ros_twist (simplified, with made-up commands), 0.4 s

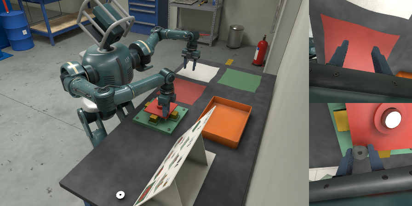R 406 83 90, 1 0 -100, -44 90 -1, 31. L 182 506 112, 3 -7 -100, 94 34 0, 50. Base. Camera 1071 -571 819, -61 53 -58, 66 75 -1

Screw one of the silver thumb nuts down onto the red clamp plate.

right_twist: {linear: {x: -0.002, y: -0.005, z: -0.005}, angular: {x: 0.02, y: 0.01, z: -1.73}}
right_gripper: {position: 0.000}
left_twist: {linear: {x: 0.000, y: 0.000, z: 0.000}, angular: {x: 0.00, y: 0.00, z: 0.00}}
left_gripper: {position: 0.050}
cmd_vel: {linear: {x: 0.000, y: 0.000}, angular: {z: 0.000}}
